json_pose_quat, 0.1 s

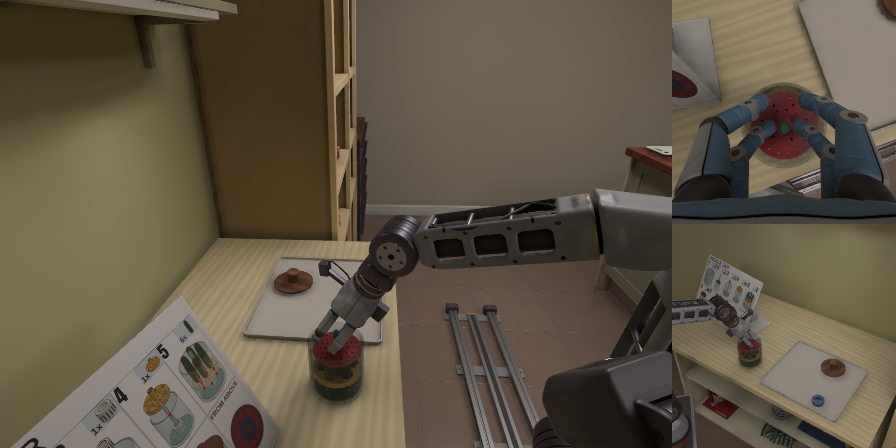R 718 161 124, 46 18 -87, 38 -93 1, 31, tips 18 -24 147, 18 23 147, -18 17 149, -18 -17 149. Base. Camera 271 539 626, 68 -60 -42, -67 -74 -3
{"arm": {"position": [0.718, 0.161, 0.124], "rotation": [0.046, -0.948, -0.187, -0.253], "gripper": 0.031, "thumb": [0.018, -0.024, 0.147], "index": [0.018, 0.023, 0.147], "middle": [-0.018, 0.017, 0.149], "ring": [-0.018, -0.017, 0.149]}, "base": [0.000, 0.000, 0.000]}

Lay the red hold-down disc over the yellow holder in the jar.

{"arm": {"position": [0.719, 0.161, 0.121], "middle": [-0.018, 0.009, 0.146], "ring": [-0.018, -0.009, 0.147]}}
